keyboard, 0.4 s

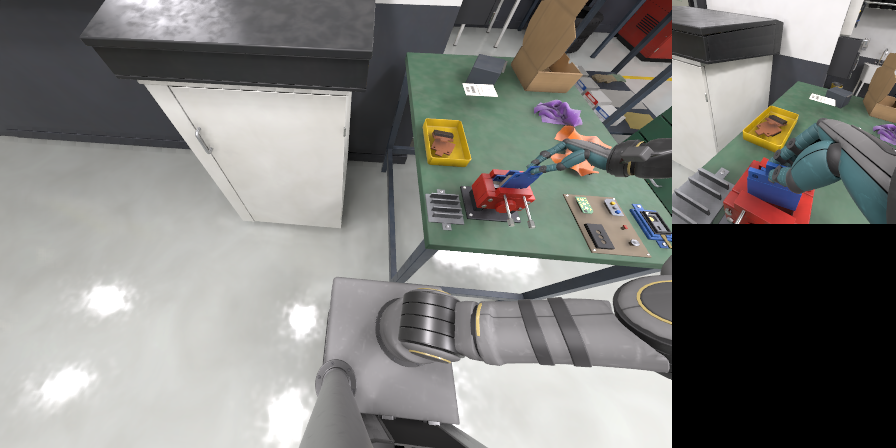R 463 392 367, -57 82 5, 9 -1 100, 0, tips 12 33 104, 20 43 106, 5 45 105. Base. Camera 564, 0 87 49, 100 0 0

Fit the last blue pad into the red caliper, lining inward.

> a5 s2 e6 l4
